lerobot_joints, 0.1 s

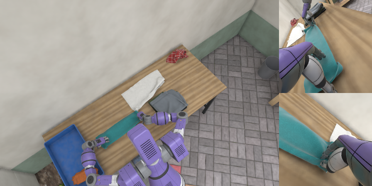R joints 67 53 -66 117 24 -69 65, 487 -180 31, 0 -1 -100, 100 1 0, 0, tips 20 44 122, 24 59 126, 4 55 124, -13 52 122. L joints 77 53 -62 80 105 -69 -76, 494 241 39, 0 0 -100, -2 100 0, 96, tips 15 9 124, 21 -101 126, 4 -103 126, -13 -103 122. Torso joints 425. Base. Camera -85 141 1983, 37 -22 -90, -59 -81 -5
{"right_j1.pos": 67.3, "right_j2.pos": 53.1, "right_j3.pos": -66.4, "right_j4.pos": 116.7, "right_j5.pos": 24.1, "right_j6.pos": -68.8, "right_j7.pos": 65.1, "right_grip.pos": 0, "right_thumb_x.pos": 19.5, "right_thumb_y.pos": 44.2, "right_thumb_z.pos": 122.1, "right_index_x.pos": 24.2, "right_index_y.pos": 59.0, "right_index_z.pos": 126.4, "right_middle_x.pos": 4.1, "right_middle_y.pos": 55.1, "right_middle_z.pos": 124.4, "right_ring_x.pos": -12.8, "right_ring_y.pos": 52.2, "right_ring_z.pos": 121.6, "left_j1.pos": 76.9, "left_j2.pos": 53.2, "left_j3.pos": -61.5, "left_j4.pos": 79.7, "left_j5.pos": 104.6, "left_j6.pos": -69.4, "left_j7.pos": -76.0, "left_grip.pos": 100, "left_thumb_x.pos": 14.8, "left_thumb_y.pos": 9.2, "left_thumb_z.pos": 123.7, "left_index_x.pos": 20.8, "left_index_y.pos": -100.8, "left_index_z.pos": 125.8, "left_middle_x.pos": 3.9, "left_middle_y.pos": -102.7, "left_middle_z.pos": 125.6, "left_ring_x.pos": -12.8, "left_ring_y.pos": -103.5, "left_ring_z.pos": 121.8, "t1.pos": 425.2, "forward.pos": 0.0, "left.pos": 0.0, "turn_left.pos": 0.0}

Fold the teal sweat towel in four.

{"right_j1.pos": 67.0, "right_j2.pos": 53.5, "right_j3.pos": -66.3, "right_j4.pos": 117.2, "right_j5.pos": 24.1, "right_j6.pos": -68.4, "right_j7.pos": 65.4, "right_grip.pos": 10, "right_thumb_x.pos": 14.5, "right_thumb_y.pos": 34.2, "right_thumb_z.pos": 124.1, "right_index_x.pos": 21.2, "right_index_y.pos": 58.0, "right_index_z.pos": 125.4, "right_middle_x.pos": 4.1, "right_middle_y.pos": 58.1, "right_middle_z.pos": 125.4, "right_ring_x.pos": -12.8, "right_ring_y.pos": 59.2, "right_ring_z.pos": 121.6, "left_j1.pos": 77.1, "left_j2.pos": 53.7, "left_j3.pos": -61.3, "left_j4.pos": 80.7, "left_j5.pos": 104.5, "left_j6.pos": -69.4, "left_j7.pos": -74.9, "left_grip.pos": 95, "left_thumb_x.pos": 14.8, "left_thumb_y.pos": 7.3, "left_thumb_z.pos": 124.6, "left_index_x.pos": 20.8, "left_index_y.pos": -101.4, "left_index_z.pos": 124.7, "left_middle_x.pos": 3.9, "left_middle_y.pos": -101.0, "left_middle_z.pos": 125.6, "left_ring_x.pos": -12.8, "left_ring_y.pos": -101.8, "left_ring_z.pos": 121.8, "t1.pos": 425.2, "forward.pos": 0.0, "left.pos": -0.1, "turn_left.pos": 0.0}
